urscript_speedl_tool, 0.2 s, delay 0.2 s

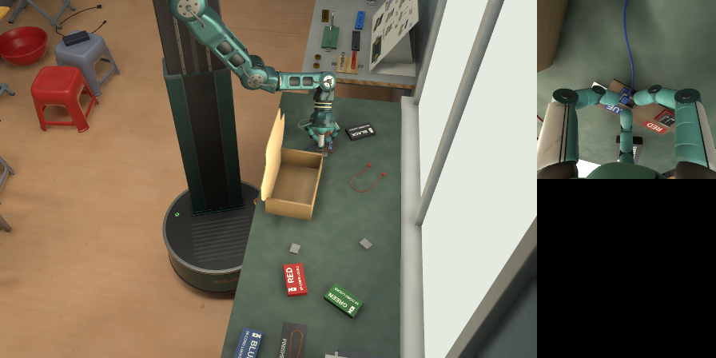R 173 1367 1319, 5 100 -2, 14 1 99, 23, tips 0 -20 136, 18 10 136, -17 10 136. Base. Camera 2180, -1 76 64, 100 2 0

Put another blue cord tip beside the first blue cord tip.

speedl(in_tool([-0.022, 0.019, -0.088, -0.02, -0.12, -0.22]), a=5)
rq_move(212)
set_thumb([0.000, -0.005, 0.000])
set_index([0.007, 0.004, 0.000])
set_middle([-0.003, 0.006, 0.000])
set_base([0.000, 0.000, 0.00])
